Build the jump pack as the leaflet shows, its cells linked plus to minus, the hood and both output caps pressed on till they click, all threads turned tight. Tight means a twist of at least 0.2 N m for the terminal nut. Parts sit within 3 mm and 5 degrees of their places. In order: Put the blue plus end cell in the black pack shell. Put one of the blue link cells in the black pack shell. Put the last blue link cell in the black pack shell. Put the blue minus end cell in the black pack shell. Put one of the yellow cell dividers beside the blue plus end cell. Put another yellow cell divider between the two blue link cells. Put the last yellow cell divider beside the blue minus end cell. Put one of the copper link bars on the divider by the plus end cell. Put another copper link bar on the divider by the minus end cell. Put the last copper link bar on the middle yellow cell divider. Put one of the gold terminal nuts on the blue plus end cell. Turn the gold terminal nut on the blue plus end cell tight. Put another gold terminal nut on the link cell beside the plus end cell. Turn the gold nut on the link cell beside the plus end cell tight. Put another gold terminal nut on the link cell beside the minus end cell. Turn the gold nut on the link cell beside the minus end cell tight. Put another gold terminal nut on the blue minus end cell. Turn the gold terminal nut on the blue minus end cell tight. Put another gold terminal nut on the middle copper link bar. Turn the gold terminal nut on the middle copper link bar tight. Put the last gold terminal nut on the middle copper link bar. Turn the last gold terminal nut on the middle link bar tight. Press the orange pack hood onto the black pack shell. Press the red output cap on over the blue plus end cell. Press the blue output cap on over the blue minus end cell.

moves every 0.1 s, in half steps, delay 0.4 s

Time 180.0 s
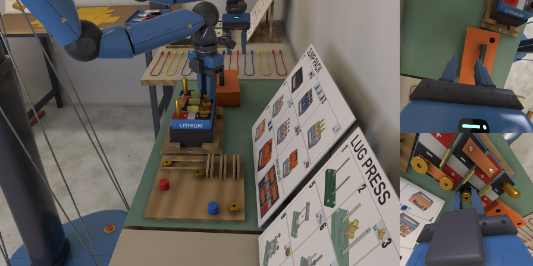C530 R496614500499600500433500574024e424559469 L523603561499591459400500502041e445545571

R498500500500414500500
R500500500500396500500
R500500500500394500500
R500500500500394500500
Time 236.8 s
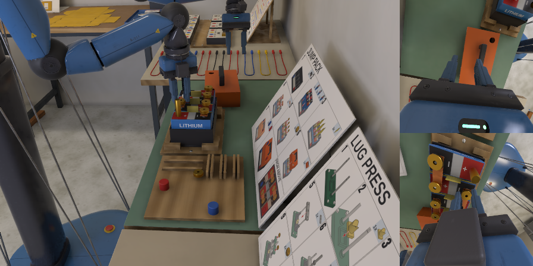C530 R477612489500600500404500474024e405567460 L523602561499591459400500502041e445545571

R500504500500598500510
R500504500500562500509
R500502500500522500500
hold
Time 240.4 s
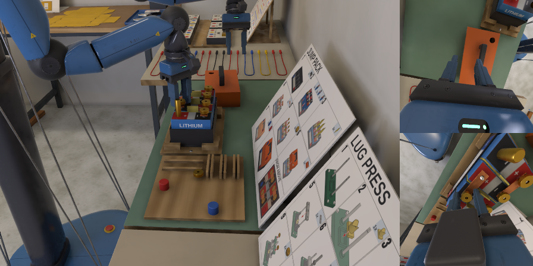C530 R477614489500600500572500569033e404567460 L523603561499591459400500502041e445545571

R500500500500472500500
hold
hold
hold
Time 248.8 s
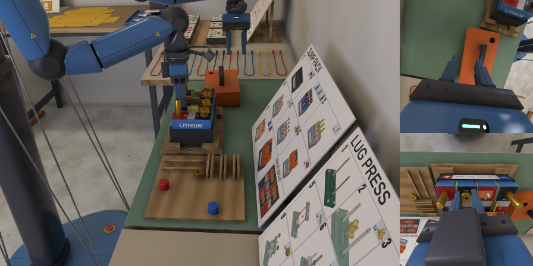C530 R478614489500600500489500599025e404567460 L523603561499591459400500502041e445545571

R498498500502608500500
R498498500502608500500
R500498500500608500500
R500498500500608500500
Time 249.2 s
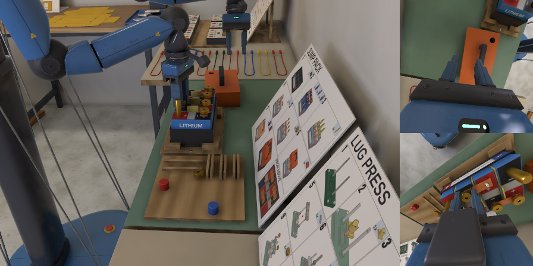C530 R478614489500600499551500586025e404567460 L523603561499591459400500502041e445545571

R500498500500608500500
R498498500500606500500
R498498500500606498500
R498498500500608500500
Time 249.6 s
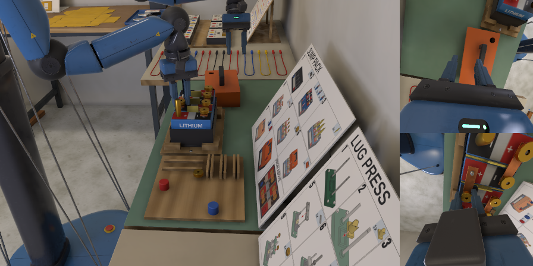C530 R478614489500600500598500521025e404567460 L523603561499591459400500502041e445545571

R498498500500608500500
R500498500500608500500
R500498500500608500500
R500498500500608498500
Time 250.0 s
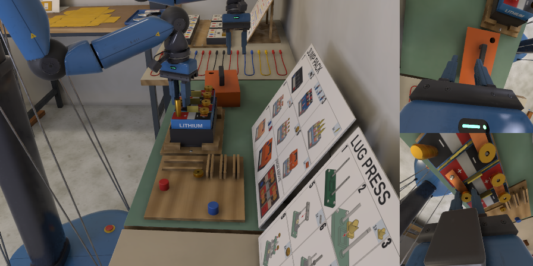C530 R478614489500600500583500444025e404567460 L523603561499591459400500502041e445545571

R500498500500606498500
R498498500500606500500
R498498500502608500500
R498498500502608500500
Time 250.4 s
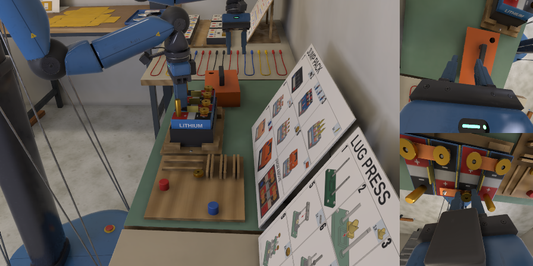C530 R477614489500600500515500401025e404567460 L523602561499591459400500502041e445545571

R500498500500608500500
R500498500500608500500
R500498500500608498500
R500498500500608498500
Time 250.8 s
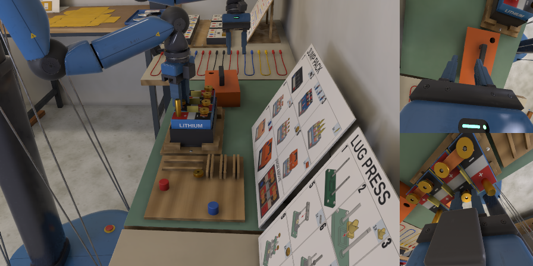C530 R477614489500600500439500421025e404567460 L523603561499591459400500502041e445545571

R500498500502608498500
R500498500502606498500
R498498500500606500500
R498498500500600500510
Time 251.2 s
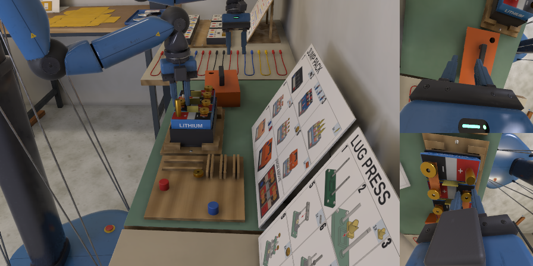C530 R478614489500600499400500491025e404567460 L523603561499591459400500502041e445545571

R498498500500564500508
hold
hold
R500498500500492500500
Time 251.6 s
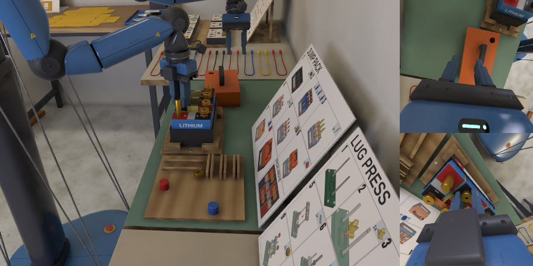C530 R478614489500600500418500558025e404567460 L523603561499591459400500502041e445545571

R500498500500458500500
R500500500500420500500
R500500500500402500500
R500500500500400500500
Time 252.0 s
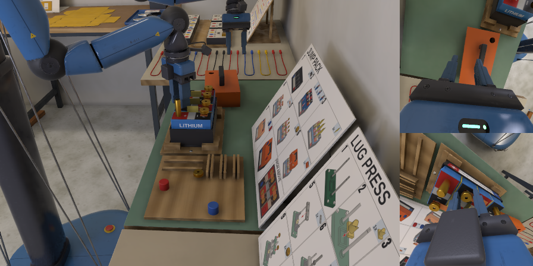C530 R477614489500600500437500578033e404567460 L523602561499591459400500502041e445545571

R500500500500398500500
R498500500500398500500
R498500500498400500500
R500500500498400500500
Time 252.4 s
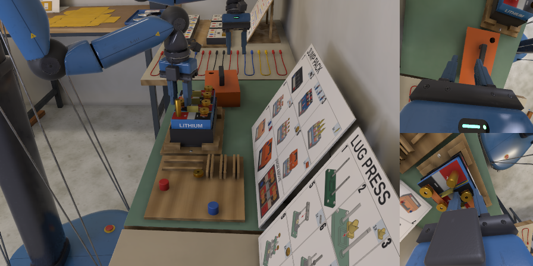C530 R478614489500600500408500538033e404567460 L523603561499591459400500502041e445545571

R500498500500400500500
R500498498500398500500
R500500498500398500500
R500500500500400500500
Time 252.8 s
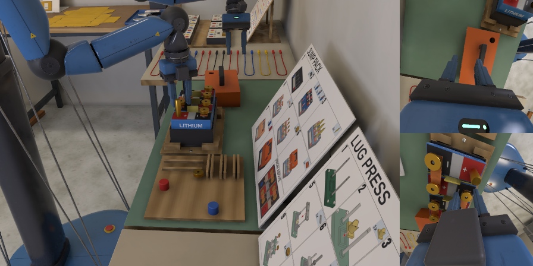C530 R477614490500600499411500455033e404567460 L523602561499591459400500502041e445545571

R500500500500400500500
R500498500498400500500
R500498500498400500500
R498500500500398500500
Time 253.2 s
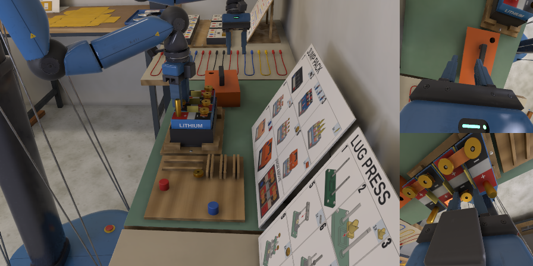C530 R477614489501600500459500409033e404567460 L523603561499591459400500502041e445545571

R498500500500398500500
R500500500500400500500
R500498500498400500500
R500498500498400500500
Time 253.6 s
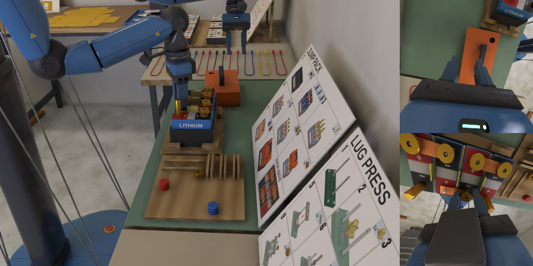C530 R478614489501600500533499406033e404567460 L523603561499591459400500502041e445545571

R500500500500398500500
R500500500500406500480
R498500500500438500500
R500500500500474500500
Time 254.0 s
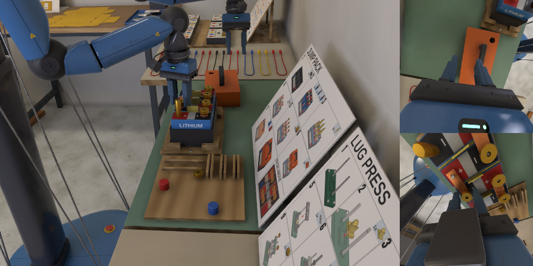C530 R477614489500600499593499464033e404567460 L523602561499591459400500502041e445545571

hold
R500498500500498500500
hold
hold
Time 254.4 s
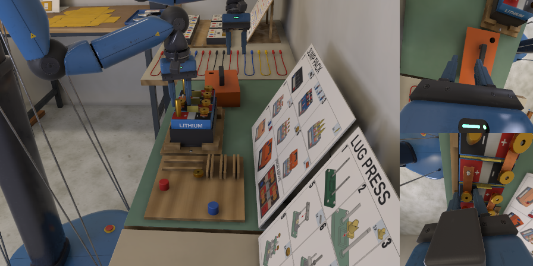C530 R477614489500600500598500520033e404567460 L523603561499591459400500502041e445545571

hold
hold
R500498500500546500500
R500498500500592500500
R500498500500606500500
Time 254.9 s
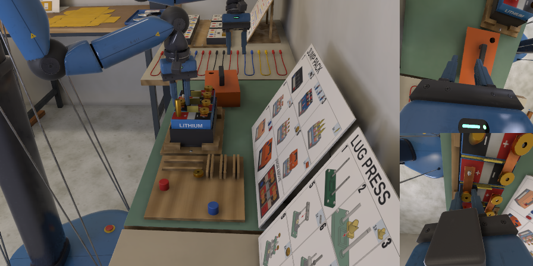C530 R477614489500600500598500521025e404567460 L523603561499591459400500502041e445545571

R498498500500608500500
R498498500500608500500
R498498500500608500500
R498498500500608500500
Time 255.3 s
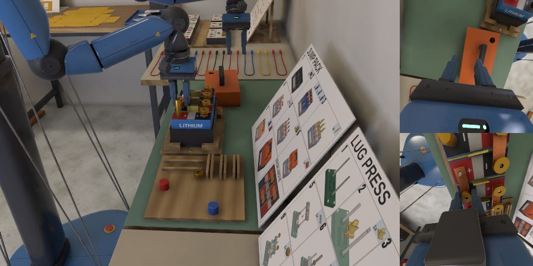C530 R478614489500600500599500487025e404567460 L523603561499591459400500502041e445545571

R498498500500608500500
R498498500500606498500
R498498500500608498500
R498498500502608500500
